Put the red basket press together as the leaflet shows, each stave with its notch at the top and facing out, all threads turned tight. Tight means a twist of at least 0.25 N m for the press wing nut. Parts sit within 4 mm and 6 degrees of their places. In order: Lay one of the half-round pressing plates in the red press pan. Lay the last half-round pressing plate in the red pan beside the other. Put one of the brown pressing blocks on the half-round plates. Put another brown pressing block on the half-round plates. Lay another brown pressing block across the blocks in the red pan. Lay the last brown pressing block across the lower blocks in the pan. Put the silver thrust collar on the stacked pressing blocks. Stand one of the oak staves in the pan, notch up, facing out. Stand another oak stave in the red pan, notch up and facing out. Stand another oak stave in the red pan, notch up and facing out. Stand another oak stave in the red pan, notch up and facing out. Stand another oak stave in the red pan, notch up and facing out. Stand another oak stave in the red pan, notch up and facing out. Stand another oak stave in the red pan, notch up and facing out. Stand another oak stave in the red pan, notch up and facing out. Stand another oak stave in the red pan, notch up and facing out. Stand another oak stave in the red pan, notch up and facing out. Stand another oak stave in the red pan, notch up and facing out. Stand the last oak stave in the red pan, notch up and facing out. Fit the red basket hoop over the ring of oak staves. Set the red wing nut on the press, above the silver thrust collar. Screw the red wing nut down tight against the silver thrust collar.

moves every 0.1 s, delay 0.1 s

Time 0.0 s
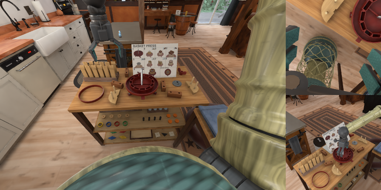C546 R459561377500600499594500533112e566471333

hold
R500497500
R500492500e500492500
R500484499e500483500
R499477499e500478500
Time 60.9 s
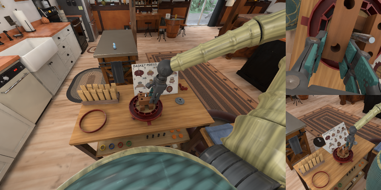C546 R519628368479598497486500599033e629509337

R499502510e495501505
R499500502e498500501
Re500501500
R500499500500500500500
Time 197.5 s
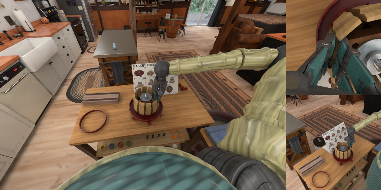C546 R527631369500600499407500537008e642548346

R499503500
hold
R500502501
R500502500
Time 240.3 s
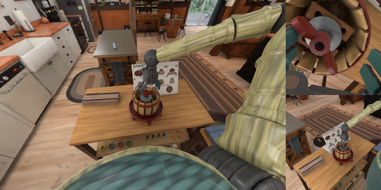C546 R513621380499600499591501542112e619514349

hold
hold
R498500502
R495500514500498499500e493502507
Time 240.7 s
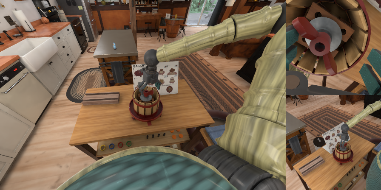C546 R513621380499600500591501542112e618514350

R492501528500495499500e487505512
R495501537500494499500e489506511
R502501538500493500500e495508508
R511499529501492500500e505509502
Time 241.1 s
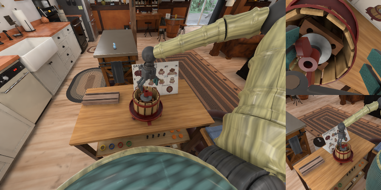C546 R512622394500600499587501550112e615517354

R520500518501492500500
R527500504501493500500
R531500491501493500500
R531500478500492500500e537512479
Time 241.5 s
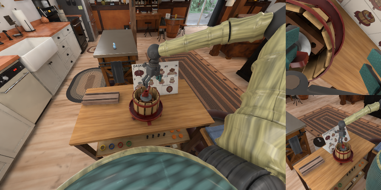C546 R522622397500600500580500560112e624520349

R528499470500492500500e536514478
R519501466500492499500e529511481
R508501466500492499500
R494500471500492499500
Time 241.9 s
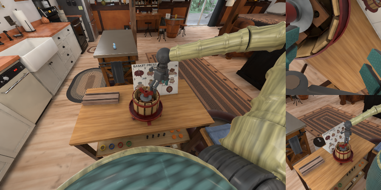C546 R531622383499600501572500569112e636525341

R482500478499492500500
R470501489499492500500e474488517
R461501501499492499500e462485525
R457501515500492500500e456486527
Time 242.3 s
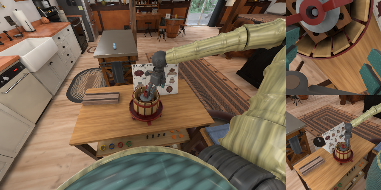C546 R517623379500600500562500578112e626520348

R457500524500492500500e455490527
R463499530500492500500e460496524
R471500534500492501500e468501520
R484501535500492501500e482504513
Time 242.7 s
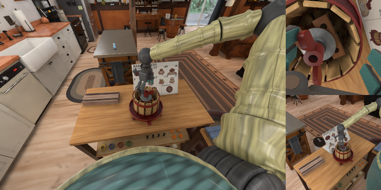C546 R504623391501600499553500585112e609518358

R498500532501492501500e495507507
R514500523501492501500e511510499
R525500515501493501500e522510493
R534500504501493500500e532511487
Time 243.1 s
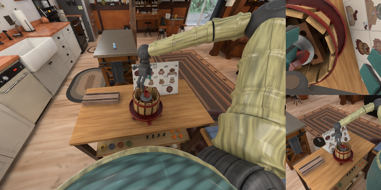C546 R510623402499600500541501591112e611522359

R539500494500492500500
R538500485500492500500
R531500478500492500500
R519500473500492499500e526508484
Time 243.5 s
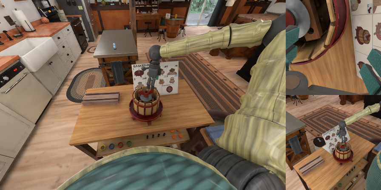C546 R523623396499600500531501595112e627526350

R506500472500492499500e514505491
R490500475500492499500e498497500
R477501478500492499500e484490508
R468501485500493499500e474489515
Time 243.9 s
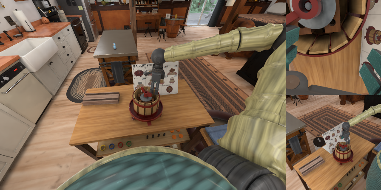C546 R521623385500600500520500598112e628526349

R467500492499494500500
R472500497499495500500
R479500499500497501500
R489500500
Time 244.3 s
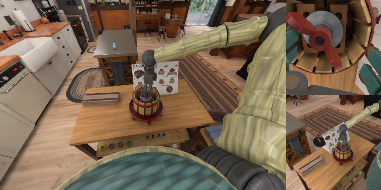C546 R509623383500600500512500599112e617522355

hold
R500500500500500500500
hold
R499500498500496500500
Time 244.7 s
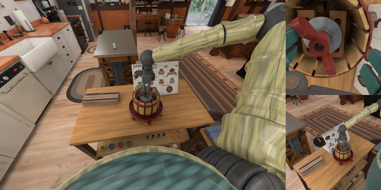C546 R508624383500600500512500599112e616521355

R498501492500478500500e504506501
R498502486500459500500e506510502
R499503486500450500500e505510502
R499502489500452500460e504510502
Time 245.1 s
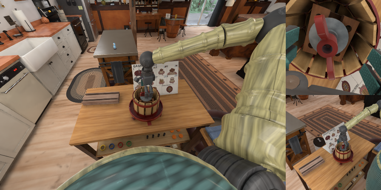C546 R508624379500600500461500592112e618525356

R498501493500470500460e502507502
R499501497500490500460
R499500500500499500460
R500500500500500500460
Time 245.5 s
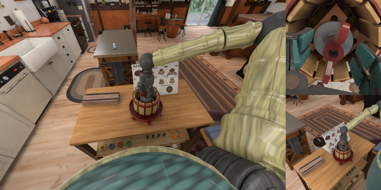C546 R508625377499600500438500578062e619526357

R500499500500500500460
R500499500500501500460
R499499500500501500470
hold
